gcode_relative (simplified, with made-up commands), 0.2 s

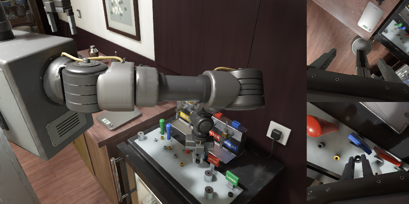R 424 -422 56, 0 0 -100, 38 -93 0, 19. L 385 186 560, 0 0 -100, 0 -100 0, 110. Base. Camera -229 -616 766, 72 45 -53, 50 -86 -4

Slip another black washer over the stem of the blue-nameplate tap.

T1 G91 G1 X6.0 Y-3.5 Z45.0 A0.0 B0.0 C0.0 S14.5
